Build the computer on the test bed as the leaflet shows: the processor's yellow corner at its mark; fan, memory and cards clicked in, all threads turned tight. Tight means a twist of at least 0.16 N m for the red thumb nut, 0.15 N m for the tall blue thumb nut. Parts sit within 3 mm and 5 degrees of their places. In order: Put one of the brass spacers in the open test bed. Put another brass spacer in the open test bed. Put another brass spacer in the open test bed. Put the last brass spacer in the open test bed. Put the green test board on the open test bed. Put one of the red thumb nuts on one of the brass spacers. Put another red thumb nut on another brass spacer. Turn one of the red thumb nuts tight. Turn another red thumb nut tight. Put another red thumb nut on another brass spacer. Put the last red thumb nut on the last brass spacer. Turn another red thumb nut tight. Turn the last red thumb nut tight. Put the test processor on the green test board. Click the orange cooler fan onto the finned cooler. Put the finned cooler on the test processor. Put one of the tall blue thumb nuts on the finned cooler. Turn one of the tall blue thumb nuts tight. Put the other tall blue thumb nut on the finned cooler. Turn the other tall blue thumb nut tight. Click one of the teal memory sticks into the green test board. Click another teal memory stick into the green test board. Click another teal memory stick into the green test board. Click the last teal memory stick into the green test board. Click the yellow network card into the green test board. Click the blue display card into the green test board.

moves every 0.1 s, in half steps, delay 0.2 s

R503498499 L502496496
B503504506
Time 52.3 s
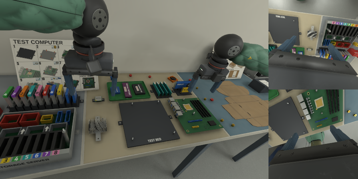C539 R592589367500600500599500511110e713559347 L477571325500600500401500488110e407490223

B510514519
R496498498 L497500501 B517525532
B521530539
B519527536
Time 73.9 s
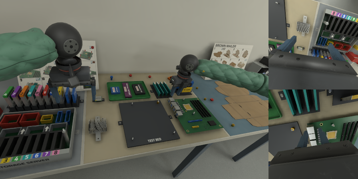C539 R583625399500600500595500530036e702575356 L458592336501600500403501476110e375554243

R628498527500488500500
R627498529500488500500e561488442
R629498530500490500500e555484443
R632504529501490498500
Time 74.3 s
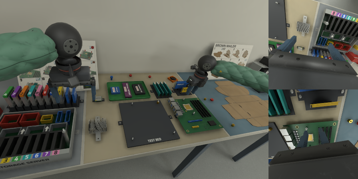C539 R610625406499600500593501538036e720573341 L458592336501600500403501476110e375554243

R625512528501490498500
R606524522500492500500
R571536515500494500500
R536540508
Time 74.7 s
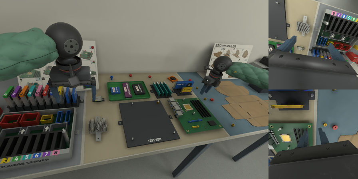C539 R637627412500600500589500545036e732570328 L458591336501600500403501476110e375554243

R516534504
R503518499
hold
hold
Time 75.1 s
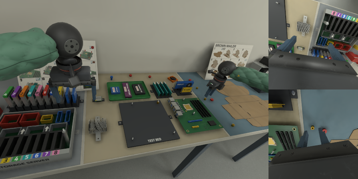C539 R647635415499600500588501547036e735572324 L458592337501600500403501476110e375554243

hold
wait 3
R496496498
hold
R496496498
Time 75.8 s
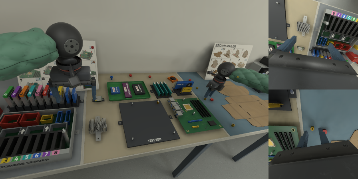C539 R647636415500600500588500547036e735572324 L458592336501600500403501476110e375554243

hold
hold
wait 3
R498510499
R496522498
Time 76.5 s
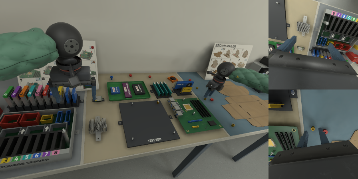C539 R647636415500600500588500547036e735572324 L458591336501600500403501476110e375554243

R496530498
R498526499
R500518500
R499510497
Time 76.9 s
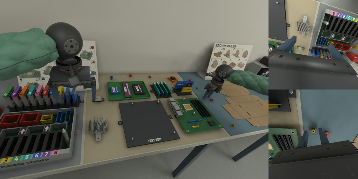C539 R646641415500600500588500547036e734574324 L458592336501600500403501476110e375554243

R499504497
hold
hold
R499496497500500500474
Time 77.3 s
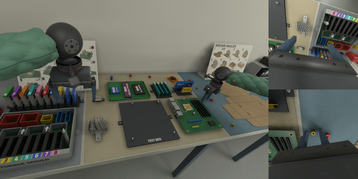C539 R646643415500600500588500547036e734575325 L458591336501600500403501476110e375554243

hold
hold
hold
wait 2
R501496498500500500497
